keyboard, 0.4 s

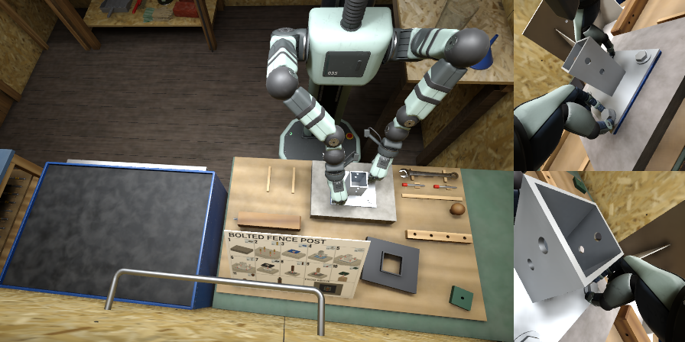R 199 1042 318, -1 100 -1, 20 0 -98, 10, tips 11 23 104, 15 54 105, 5 37 55, -8 35 49. L 329 1042 401, -1 100 0, 37 0 93, 9, tips 14 -24 104, 13 -55 105, 6 -36 54, -8 -35 49. Base. Camera 1136, -8 92 39, 100 9 0

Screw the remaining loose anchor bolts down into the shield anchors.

R> d1 q23 index -2 1 0 middle 0 0 5 ring 0 -1 4 L> f1 q23 z2 thumb -1 1 1 index 0 -1 1 middle 0 0 5 ring 0 1 5
